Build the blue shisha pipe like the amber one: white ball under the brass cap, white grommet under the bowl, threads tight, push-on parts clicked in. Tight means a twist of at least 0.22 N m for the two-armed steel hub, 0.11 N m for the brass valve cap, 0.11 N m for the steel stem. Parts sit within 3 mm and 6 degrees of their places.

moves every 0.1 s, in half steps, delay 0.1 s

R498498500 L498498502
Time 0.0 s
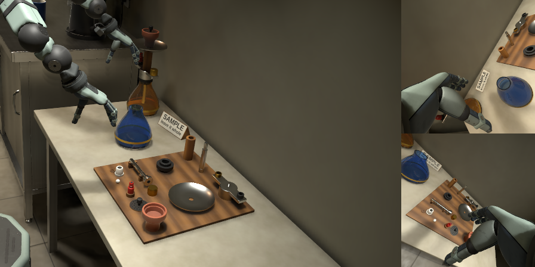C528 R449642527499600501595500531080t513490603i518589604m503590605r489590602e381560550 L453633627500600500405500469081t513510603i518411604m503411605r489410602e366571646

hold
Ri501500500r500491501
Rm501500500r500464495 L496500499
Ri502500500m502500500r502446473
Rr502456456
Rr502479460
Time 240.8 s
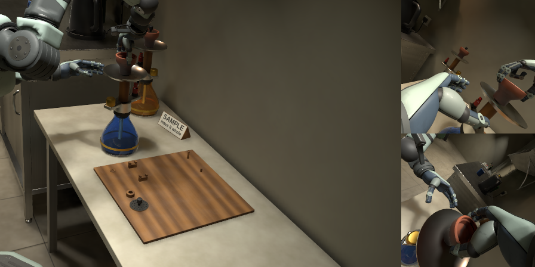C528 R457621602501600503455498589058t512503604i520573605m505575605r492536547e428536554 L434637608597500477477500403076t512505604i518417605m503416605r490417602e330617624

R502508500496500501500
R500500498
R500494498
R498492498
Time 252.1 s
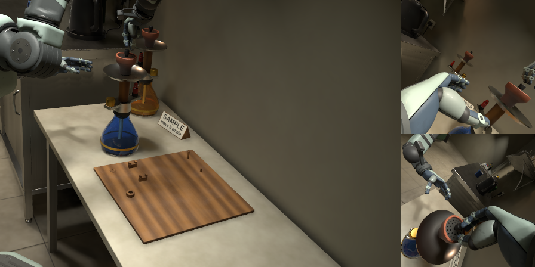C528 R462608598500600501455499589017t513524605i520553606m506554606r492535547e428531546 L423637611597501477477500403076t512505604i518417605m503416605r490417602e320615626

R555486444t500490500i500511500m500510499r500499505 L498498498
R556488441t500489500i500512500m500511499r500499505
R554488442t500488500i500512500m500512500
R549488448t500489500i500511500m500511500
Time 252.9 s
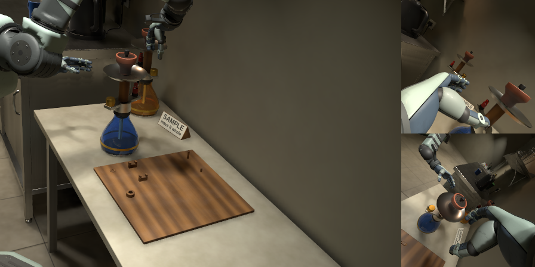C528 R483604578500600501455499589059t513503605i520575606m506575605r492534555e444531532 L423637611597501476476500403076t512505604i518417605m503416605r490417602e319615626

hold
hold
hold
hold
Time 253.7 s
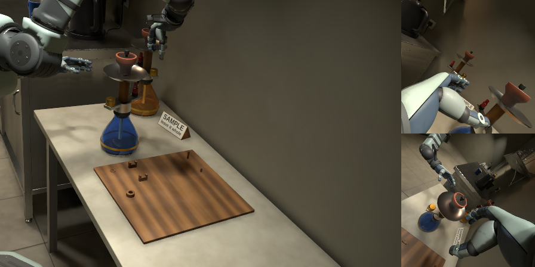C528 R483604578500600501455499589059t513503605i520575606m506575605r492534555e445531530 L423637611597501476476500403076t512505604i518417605m503416605r490417602e320615626

hold
hold
hold
hold
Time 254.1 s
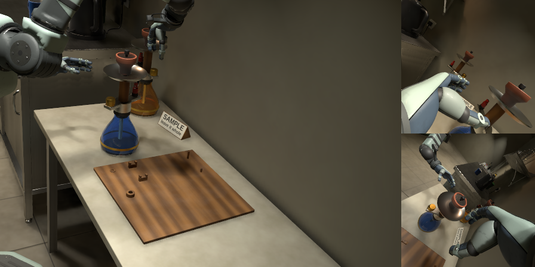C528 R483604578500600501455499589059t513503605i520575606m506575605r492534555e445531530 L423638611597501476476500403076t512505604i518417605m503416605r490417602e320615626

done
